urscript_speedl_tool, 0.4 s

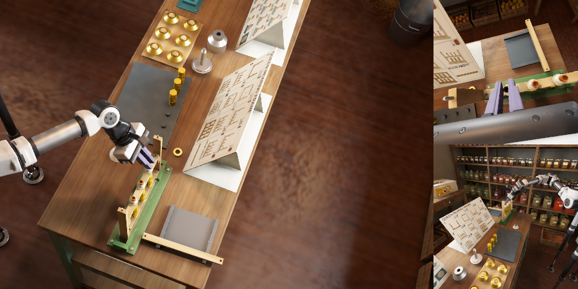R -33 1395 692, 54 82 -20, -34 -1 -94, 11. Base. Camera 2404, 10 87 48, 99 -12 0

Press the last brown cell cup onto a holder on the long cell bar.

speedl(in_tool([-0.005, 0.002, 0.006, 0.01, -0.02, 0.01]), a=5)
rq_move(254)
set_base([0.000, 0.000, 0.000])
